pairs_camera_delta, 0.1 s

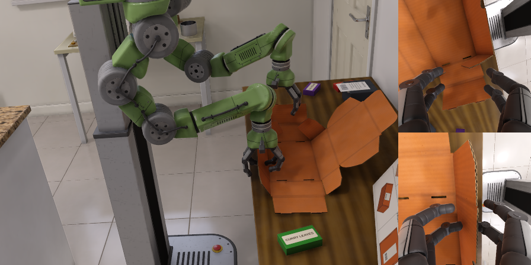R 206 117 1424, 11 87 48, -99 5 14, 51, tips 18 -23 131, 18 44 147, -18 14 131, -18 -12 130. L 284 -86 1555, 8 86 50, -91 -14 40, 80, tips 19 48 147, 18 -48 146, -18 -48 146, -18 48 146. Base. Camera 849, -11 -87 -49

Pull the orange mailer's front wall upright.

R: position x=+0 y=+0 z=+0 grip=-2 thumb thumb_x=+0 thumb_y=+3 thumb_z=+0 index index_x=+0 index_y=+0 index_z=+0 middle middle_x=+0 middle_y=-5 middle_z=+0 ring ring_x=+0 ring_y=+5 ring_z=+0 | L: position x=-2 y=+7 z=+5 rotation rx=-0.5 ry=-6.0 rz=-2.5 grip=-1 thumb thumb_x=+0 thumb_y=+0 thumb_z=-1 index index_x=+0 index_y=+1 index_z=+0 middle middle_x=+0 middle_y=+1 middle_z=+0 ring ring_x=+0 ring_y=+0 ring_z=+0 | base forward=+0 left=+0 turn_left=+0.0
